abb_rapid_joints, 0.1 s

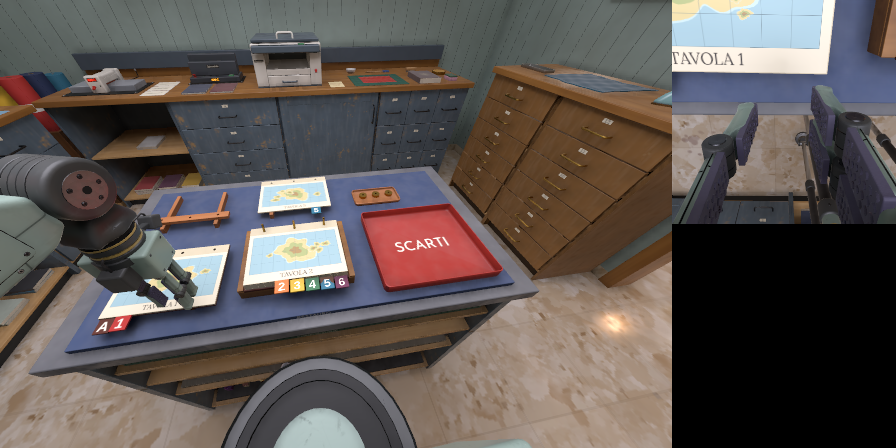R joints -112 109 71 124 64 95 -16, 482 254 960, 0 0 -100, 0 -100 0, 38. Torso joints 618. Base. Camera 236 -13 1350, 70 -11 -71, -16 -99 0
MoveAbsJ [-112.0,108.8,70.8,124.3,63.8,94.5,-16.3], vmax, fine, tool0;
g_MoveTo 38.5;
Set_torso [618.0];
Set_base [0.0,0.0,0.0];

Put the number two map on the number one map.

MoveAbsJ [-109.2,110.9,68.5,130.1,60.2,91.9,-25.4], vmax, fine, tool0;
